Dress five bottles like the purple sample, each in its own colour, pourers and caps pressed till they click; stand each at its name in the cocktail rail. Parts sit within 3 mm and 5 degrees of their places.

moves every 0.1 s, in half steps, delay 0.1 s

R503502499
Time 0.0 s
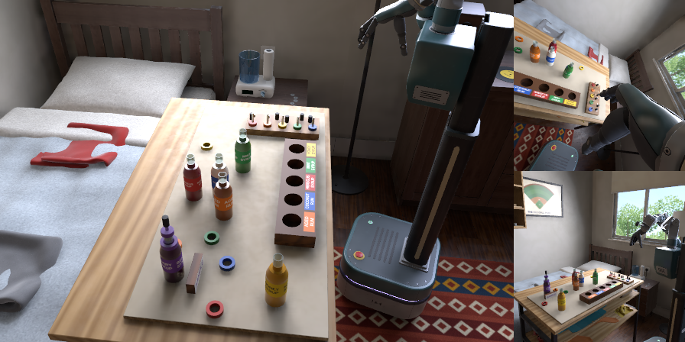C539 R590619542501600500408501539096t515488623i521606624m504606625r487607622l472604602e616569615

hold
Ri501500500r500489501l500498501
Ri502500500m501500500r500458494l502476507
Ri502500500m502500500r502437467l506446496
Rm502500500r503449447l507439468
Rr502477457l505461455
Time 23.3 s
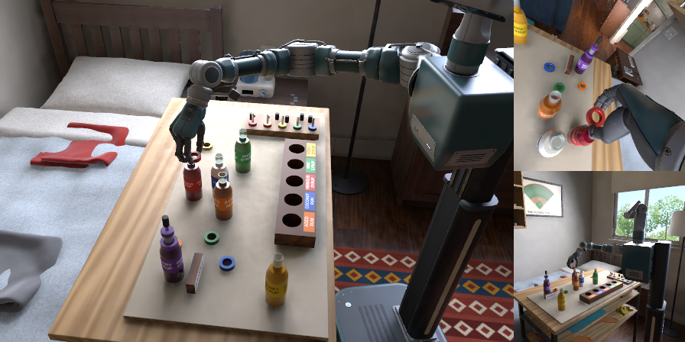C539 R460678498501600500454500411036t515520624i524571625m506571625r490543556l478542551e539638562

R493502523t501510498
R499506507
Re499494499
hold
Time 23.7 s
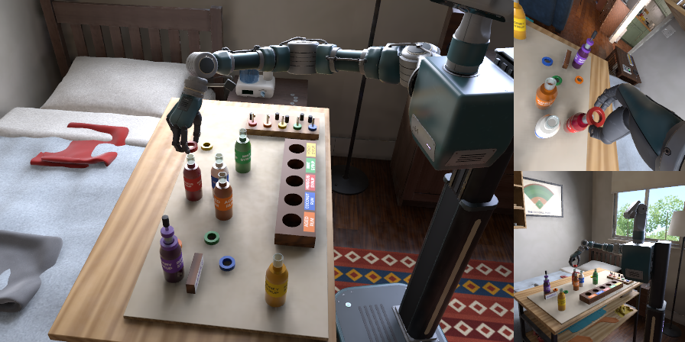C539 R459678503501600500454501411036t515521624i524571625m506571625r490543556l478542551e539638563

R504500498
hold
hold
R501506496
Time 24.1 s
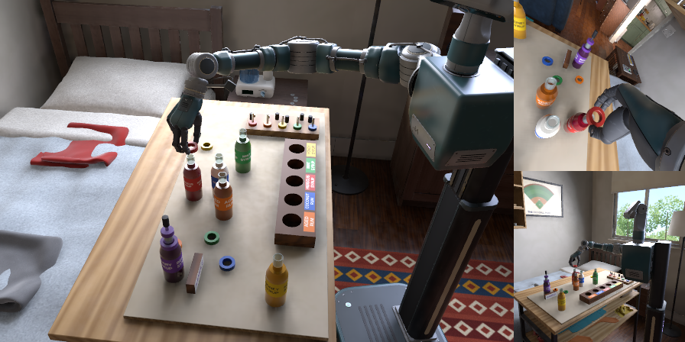C539 R459678503501600500454501411036t515521624i524571625m506571625r490543556l478542551e539637563

R501514496
R500522494500500503500
R501528496
R501528496
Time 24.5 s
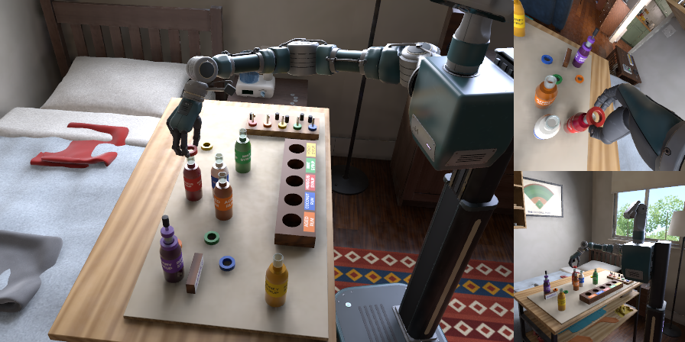C539 R458682502500600500454500411036t515521624i524571625m506571625r490543556l478542551e539639563

R503526497
R501528499
R504534498
R504534498
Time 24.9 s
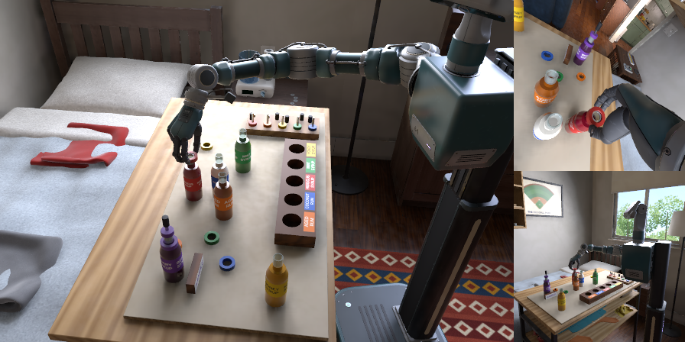C539 R458688502500600500454500411036t515521624i524571625m506571625r490543556l478542551e540642562

R503530497
R501520499
R501512499
hold
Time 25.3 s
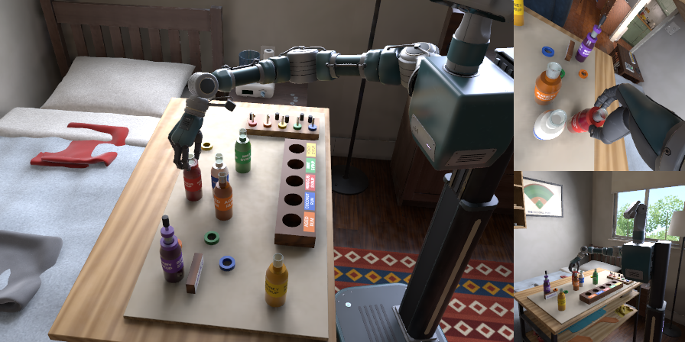C539 R458693502500600500454500411036t515521624i524571625m506571625r490543556l478542551e540644561

hold
R504500498
hold
E498500
E482500
E453500
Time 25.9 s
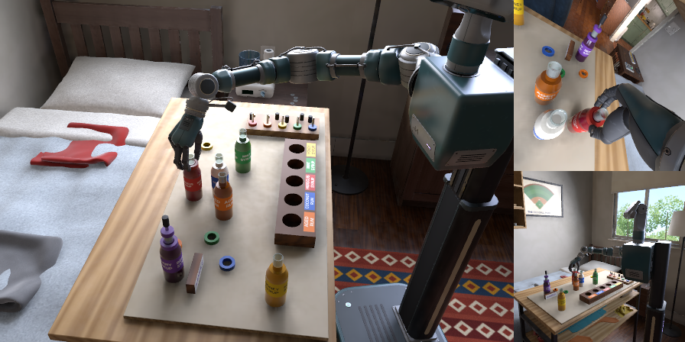C539 R458693502500600500454500411036t515521624i524571625m506571625r490543556l478542551e540644561

E417500
E386500
E368500
E365500
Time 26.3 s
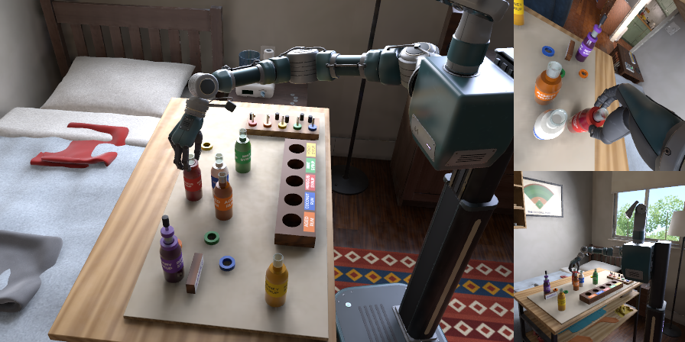C539 R458693502500600500454500411036t515521624i524571625m506571625r490543556l478542551e540644561

E379500
E408500
hold
hold
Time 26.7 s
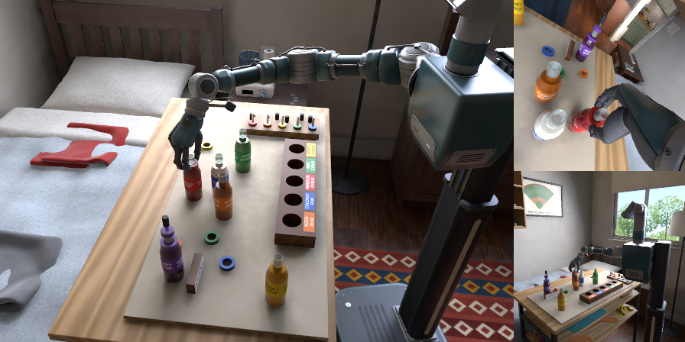C539 R458693502500600500454500411036t515521624i524571625m506571625r490543556l478542551e540644561

hold
hold
hold
hold
hold
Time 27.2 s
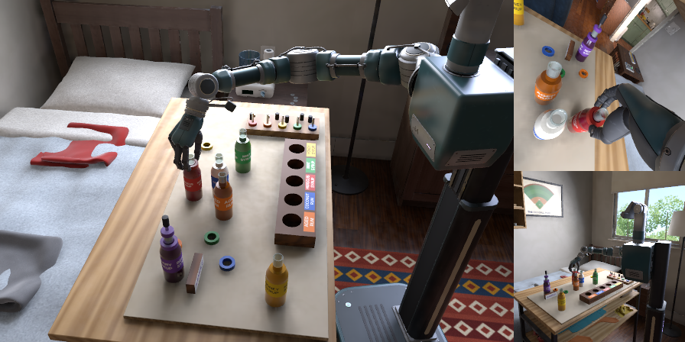C539 R458693502500600500454500411036t515521624i524571625m506571625r490543556l478542551e540644561

R504498497t500506499i500497499m500497499
R504496497t500502500i500499500m500499500
R502486498t500499500i500501500m500501500
R502476500t500499500i500502500m500502500
R502454498t500498500i500502500m500502500e494470503
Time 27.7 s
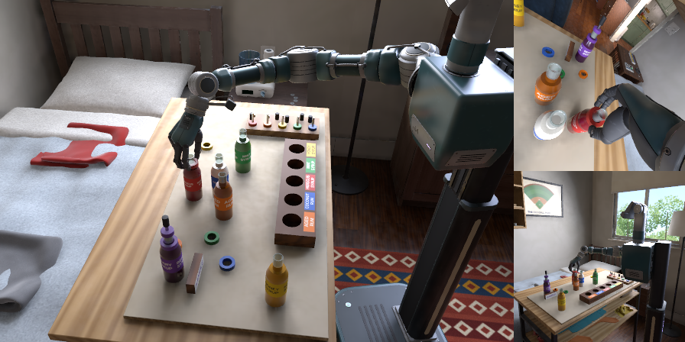C539 R458690502500600500454500411039t515519624i524573625m506573625r490543556l478542551e540643562

R501438496t500498500i500503500m500503500
R502440488500502500500t500498500
R500458476i500502500m500503500r500497503l500499501
R498482460500506500500r500498506l501498505
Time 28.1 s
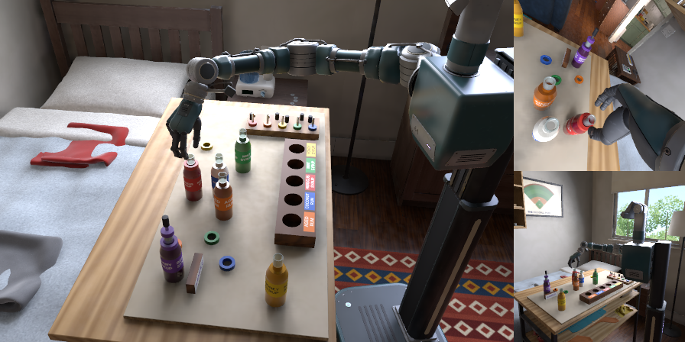C539 R458679500500600500453500412044t515517624i524575625m506576625r490542556l478542551e538638561

R496502448500510500500t500498500i500503500m500503500r500499505l500498504
R496520444500520500500t500497500i500504500m500503500r500500503l501499506
R496526444500530500500r500500502
R497536438500536500500r500500502l501499504
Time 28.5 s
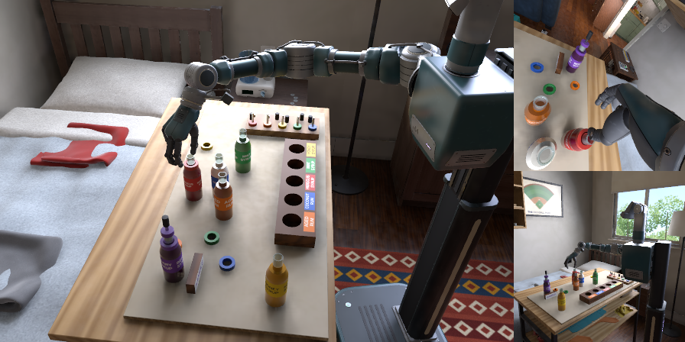C539 R457682490501600500442501419050t515515624i524579625m506579625r490540562l479540557e536638557

R495544428500536500500r500500502l500500502
R491556416500536500500r500500502l500500501
R491560412500536500500r500500502e478510433
R493560416500536502500r500500502
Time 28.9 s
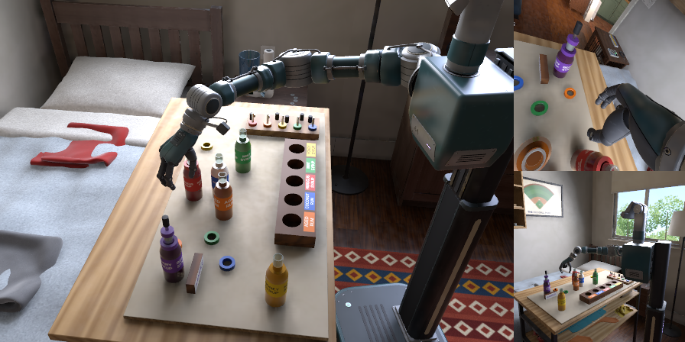C539 R455693474502600500423501436050t515514624i524580625m506579625r490540565l478539559e532641546

R493552424500536502500
R494546436500536502500
R496540446500534500500
R496540448500524500500
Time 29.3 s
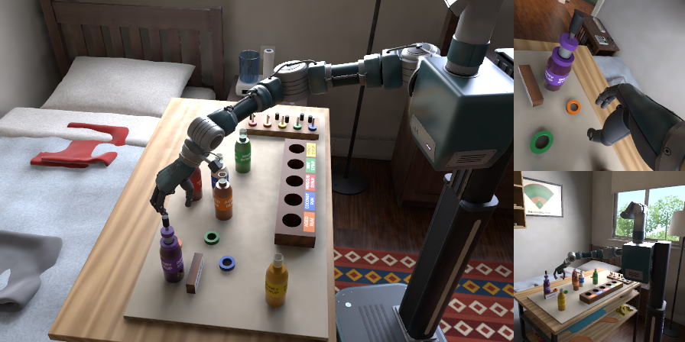C539 R453702460501600500410501457051t515514624i524580625m506579625r490540566l478539559e530645532

R496544448
R499542456
R499534470
R500522484
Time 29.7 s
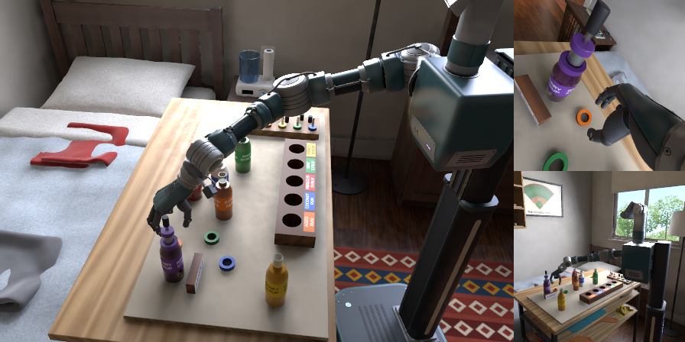C539 R452710451501600500408501461051t515514624i524580625m506579625r490540566l478539559e530648521

R501514494
hold
R504502499
hold
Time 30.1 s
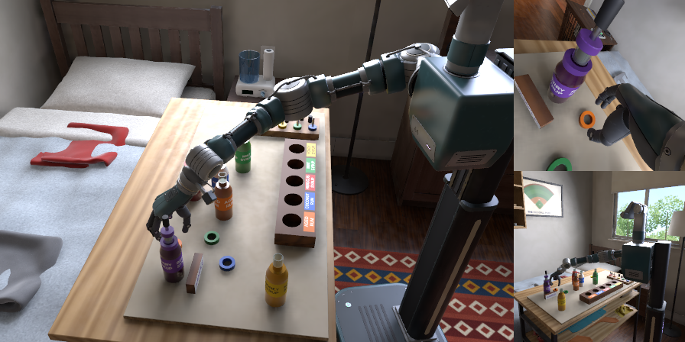C539 R452712451501600500408501461051t515514624i524580625m506579625r490540566l478539559e530649520

hold
hold
hold
R504500497
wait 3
R502508498
R502520498
R504538497
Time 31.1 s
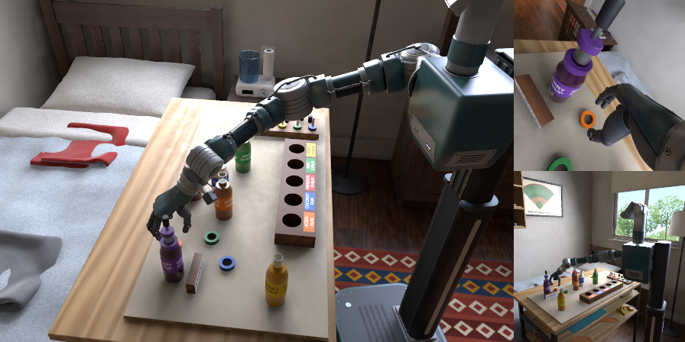C539 R452713451501600500408501461051t515514624i524580625m506579625r490540566l478539559e531650519

R502546500500502502500
R502542500
R504528499
R504514497
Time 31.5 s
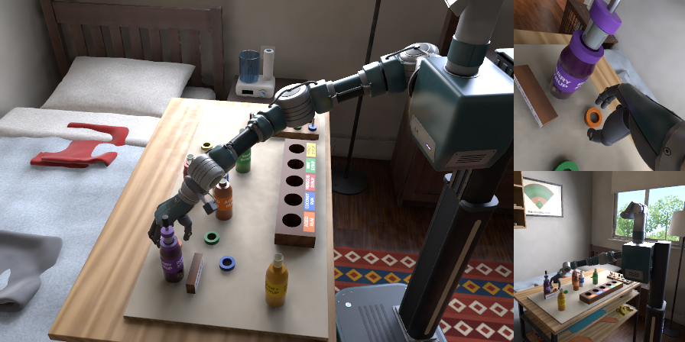C539 R452721450501600500407500462051t515514624i524580625m506579625r490540566l478539559e532654517

R502508500t500503500i500498500m500497500
R502504500t500505500i500495500m500495500
R502504500m500495500
Rt500504500i500496500m500495500
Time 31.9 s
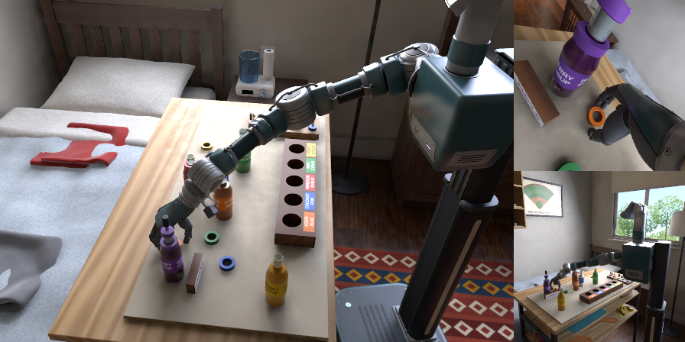C539 R452722450500600500407500462044t515517624i524576625m506576625r490540566l478539559e532654516

Rt500504500i500496500m500496500
Rt500499500i500501500m500499500
Rt500505499i499499500m500497499r500500499
R504498497t501510498i499496499m500495498r500500497l501500497
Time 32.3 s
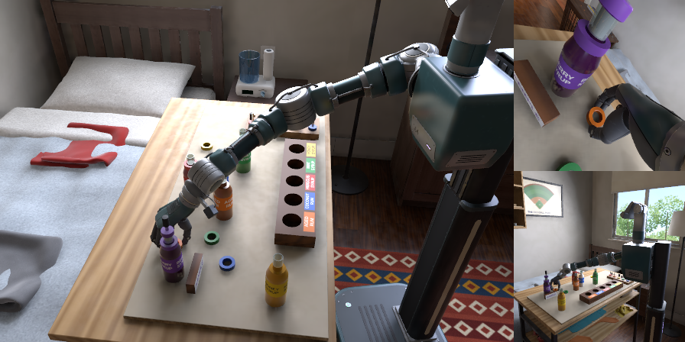C539 R452723450500600500407500462039t515519624i524574625m506573626r490540566l478539559e532655516

R504490497t501514498i499494499m500493498e494484501
R502476500r500500497
R505452503t500513498i500495500m500492498r500500497l501500498
R509430507i500494500m500491498l501500498
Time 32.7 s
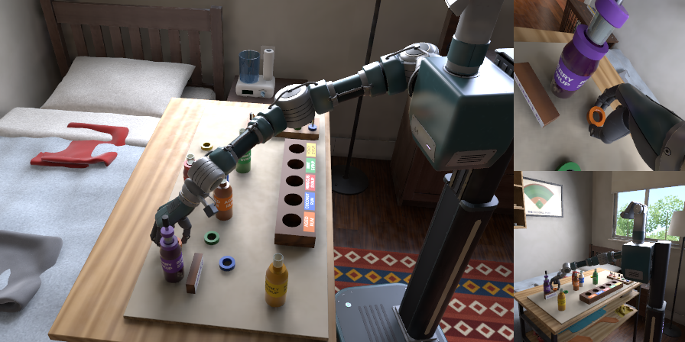C539 R452720451500600500407500462035t516522624i523572625m506572625r490540562l479539557e531651519

R518412513r500500497l500500498
R528404524i499494499l500500498
R540408536t500511498i499496499m500493498r500501497l500500498
R550416547t500509498i500497499m500495498l500501498e503456585
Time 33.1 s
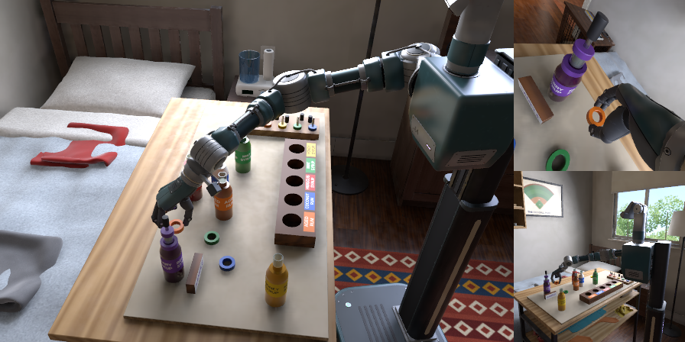C539 R456701455500600500407500462035t515522624i524571625m506572625r490540559l479539554e530644532

R559428556t500507499i500498500m500495499r500501498l500501498e510458590
R564438561t500506499r500501499
R568446564t500510498i499496499m500493498r500501499l500501499
R571452566t500509498
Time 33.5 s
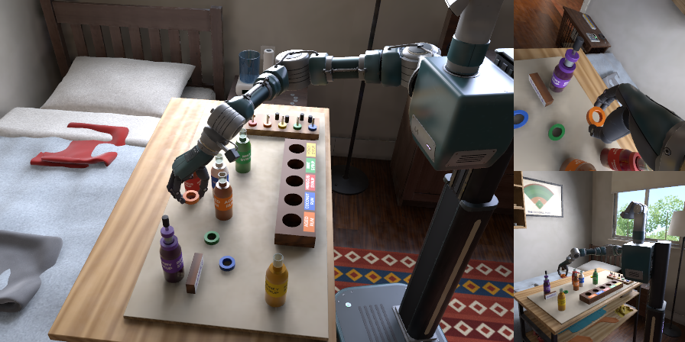C539 R469685468500600500407500462035t515521624i524571625m507572626r490541557l478541552e533637550

R568458564t500508498i500498499m500495498r499501499
R561466557t500509498m500494498r499501499
R547480545t501513498i500496499m499493498
R533494529t501514498i499495499m499492498
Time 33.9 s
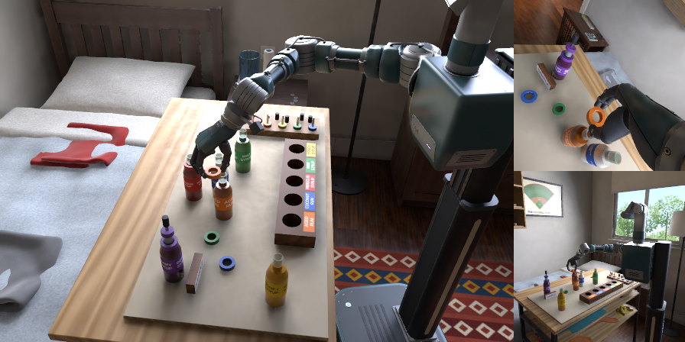C539 R480678480500600500407500462035t515521624i524571625m507572625r490542556l478541551e540635565

R518504513i499494499
R509508503
Rt500513497
Rt500512497i500495499m500493498
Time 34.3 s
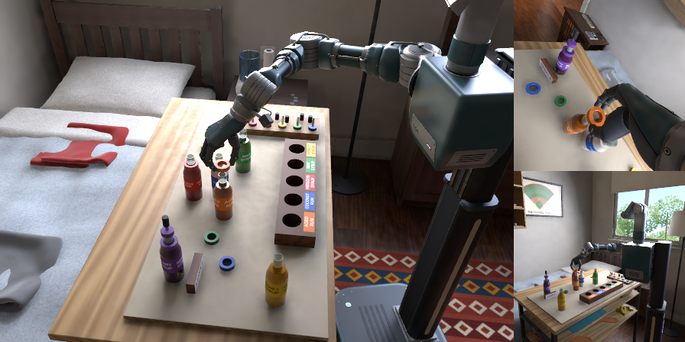C539 R483678483500600500407500462035t515522624i524571625m506572625r489542556l478541551e541635567

Rt500507499i500498500m500495499
Rt500506499
R502502498t500508499m500494499
R502510498
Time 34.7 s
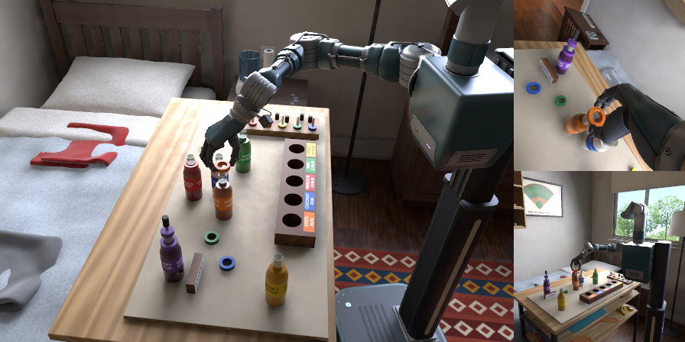C539 R483679483500600500407500462036t515521624i524571625m506572626r489542556l478541551e541635567

R500520498t500508499e500498500
R500528498t500507499m500495499
R500530498500500500500t500506499i499498500m500496499r500500501l501500501
R504534497t500505499i500499500m501497499r500500502
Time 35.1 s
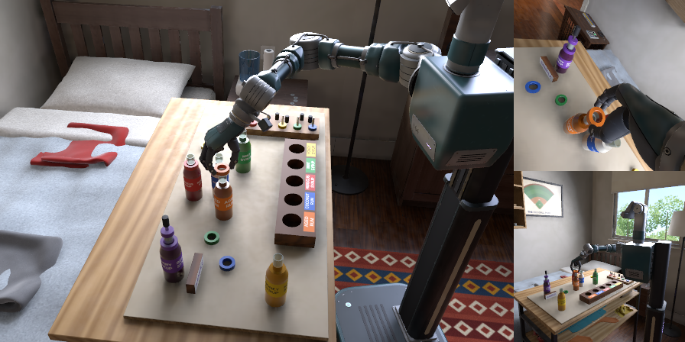C539 R483683482500600500407500462036t515521624i524571625m506572626r489542556l478541551e541636567

R502534500t499504500r500499503l501499502
R502538500l500499502
R502540498t500504499
R504532497i499500500r500500501l500500501
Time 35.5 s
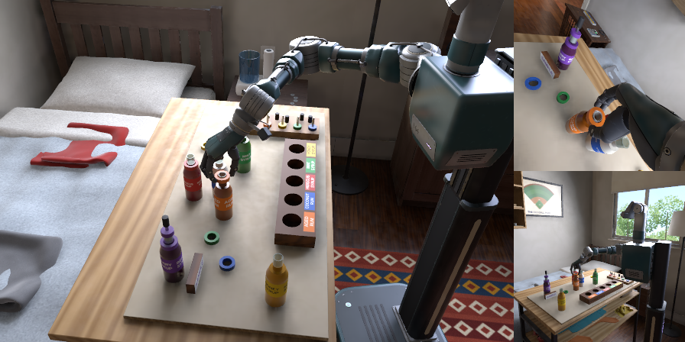C539 R483690482501600500408501462037t515520625i524571625m507572626r490541559l478540554e542640567

R504518497t500503499r500500502l501500501
Rt500505500i500499500l501500502
Rt501509499i500497499m499495498r500500501l501500500
Rt501512498i500496499m499493498r500501498l500501498
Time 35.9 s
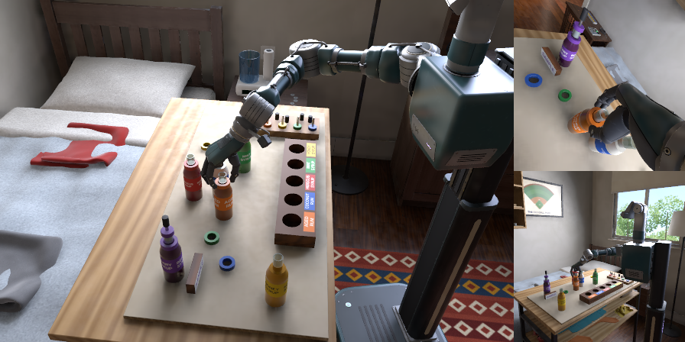C539 R483693482501600500407501462037t515520625i524572625m507572626r490541561l479540555e542641567

Rt501510498m499494498
Rt500507499i500498500m500496499l500500499
Rt500502500i500499500m500499500r500499501l500499501
R502496498t500499500i500501500m500501500r500500502l500500501
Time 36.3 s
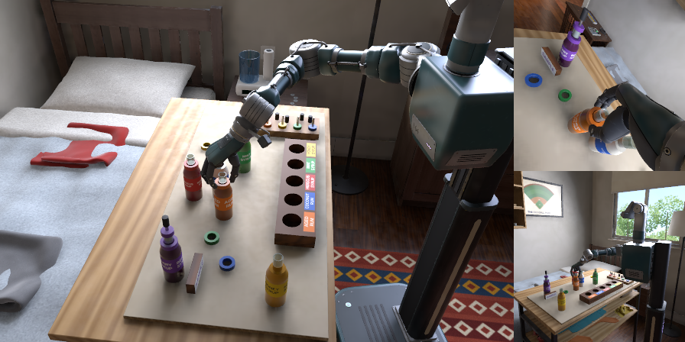C539 R483693482501600500407501462036t515521625i524571625m506572626r490542559l478541553e542641567

R502488498t500498500i500501500m500501500r500500502l500500501
R502474498t500498500i500502500m500502500r500500501
R502456500t500498500i500503500m500502500
R502444502t500497500i500503500m500503500
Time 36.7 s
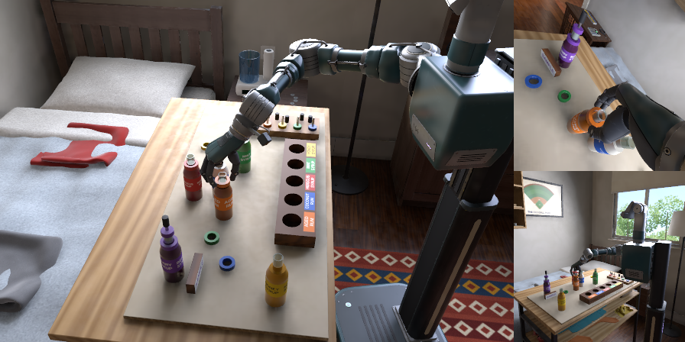C539 R483689482501600500407501462040t515519625i524573625m506574626r490542561l478541555e542639567

R506450513t500498500i500503500m500503500r500500502l500500502e502468512
R512466526
R517480548r500500502
R520488564500502500500t500502500m500499500r500499504l501499504
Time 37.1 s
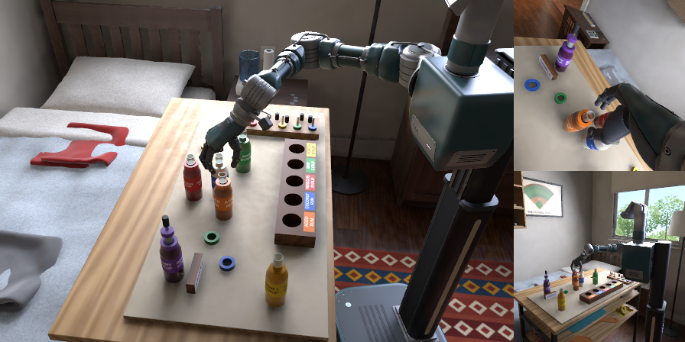C539 R484680486500600500407500462045t515516625i524576625m506577626r490542563l478541556e544634572

R521494561500514500500t500507499i500497500m500496499r500499502l501499503
R518496550500528500500t500502500i500498500m500498500r500499502
R517498548500536500500m500499500
R519500558502538498500
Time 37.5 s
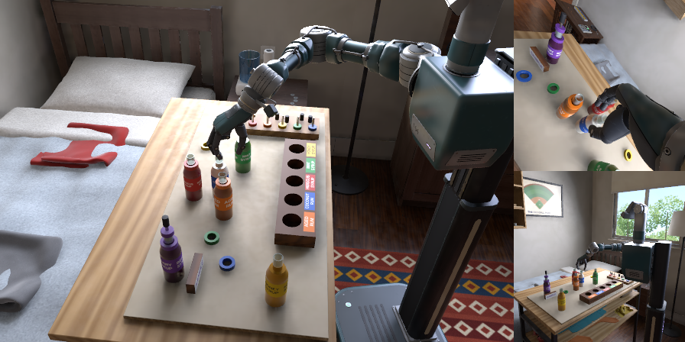C539 R487679499500600500403500474039t515520624i524574625m506574625r490540566l478539559e551634579

R526502579502536498500
R531502594500536500500e556486550
R532502606500538500500e567482557
R532502606502538500500e566478551
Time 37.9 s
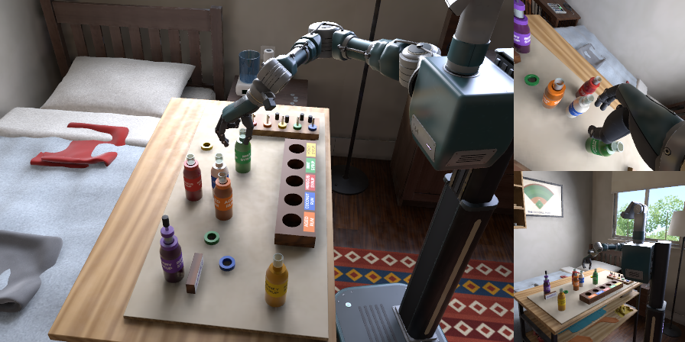C539 R493679519501600500400501504041t515519625i524574625m506575626r490540566l478539559e562632589

R534502606502536500500
R534502604500536500500
R534502606500538500500
R532502606502538500500
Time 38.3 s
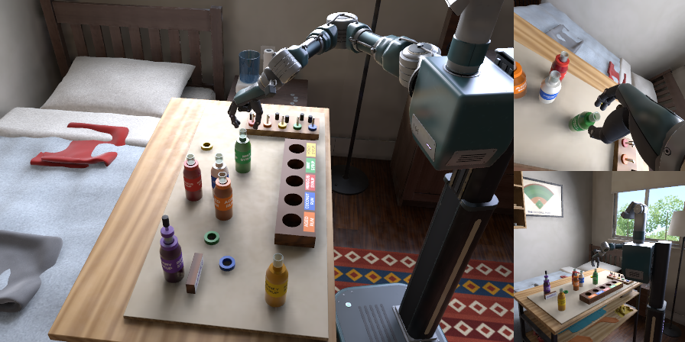C539 R499679538501600499404501527041t515519625i524574625m506575626r490540566l478539559e577629598

R532500606502536500500
R532502606502536500500
R532502606500538500500
R531502600500538500500
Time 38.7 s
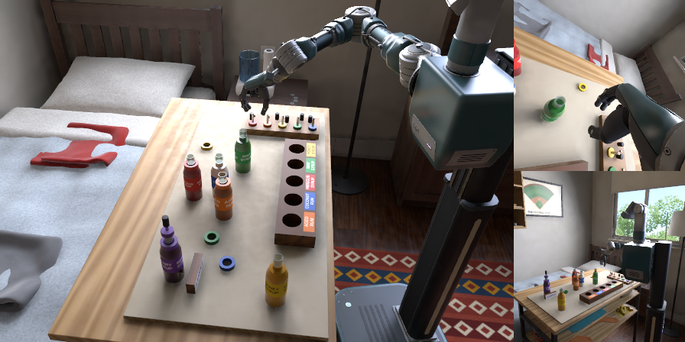C539 R506679563501600500416501554041t515519625i524574625m506575626r490540566l478539559e591625603

R527504587500536500500
R523508569502536500500
R518512554502536500500
R517516546500534500500
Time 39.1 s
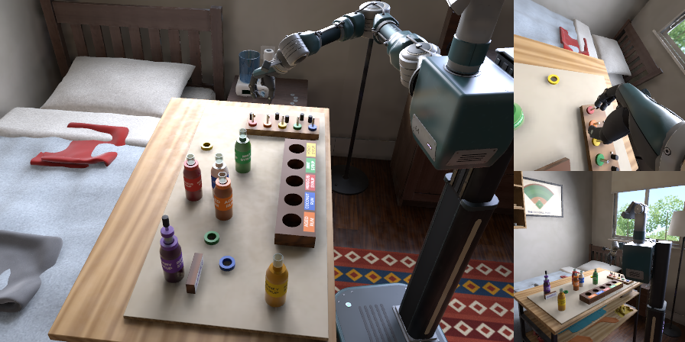C539 R511680579501600500433501574041t515519625i524574625m506575626r490540566l478539559e598623605

R518530552500524500500
R519546560500514500500
R518566554502510500500
R514578540502508500500
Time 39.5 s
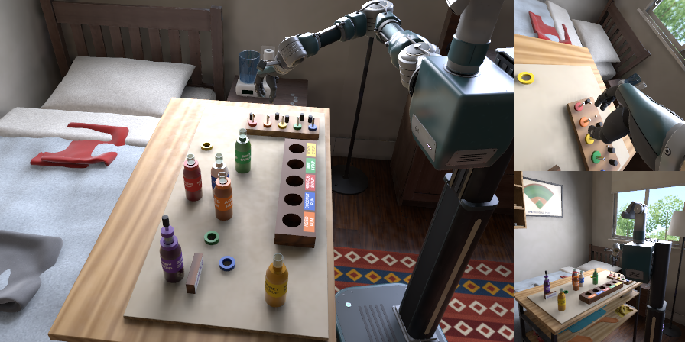C539 R513687589501600499443501582041t515519625i524574625m506575626r490540566l478539559e601622605

R509572521500506500500
R505552507500504500500
R504530499
R502516498
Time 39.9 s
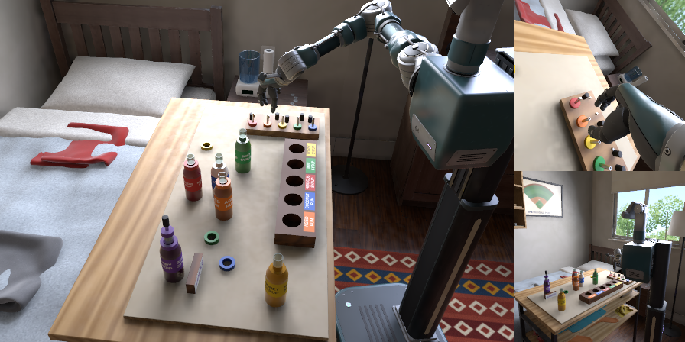C539 R515700594501600500446501584041t515519625i524574625m506575626r490540566l478539559e599623605

R502506498500502500500
hold
hold
R502506498
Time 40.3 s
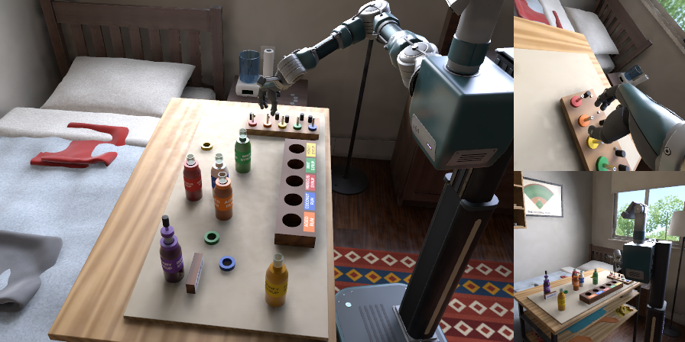C539 R515701594501600500447501585041t515519625i524574625m506575626r490540566l478539559e599624605

R501516496
R501532496
R502544498
R502550498
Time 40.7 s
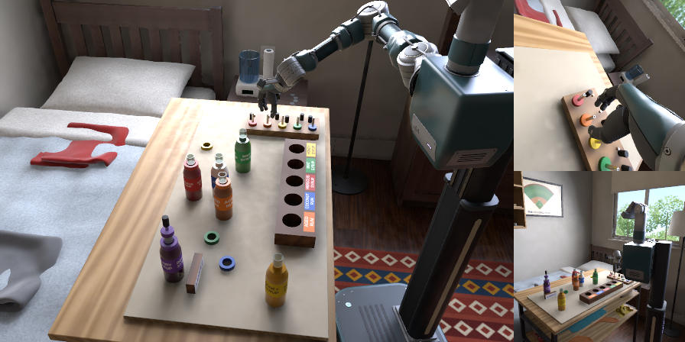C539 R515706593501600500447501585041t515519625i524574625m506575626r490540566l478539559e597625604

R504548497
R504536497
R504524497
R502514500
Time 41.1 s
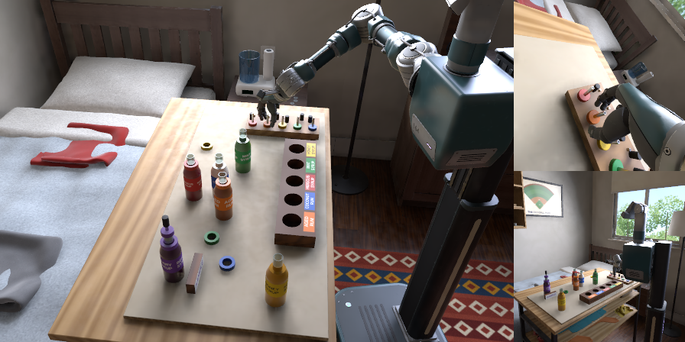C539 R515714593501600500447501585041t515519625i524574625m506575626r490540566l478539559e594627604

Rt500503500i500497500m500497500
R502504498t500505500i500495500m500494500
Rt500505500i500495500
R502502498t500505500i500495500m500494500
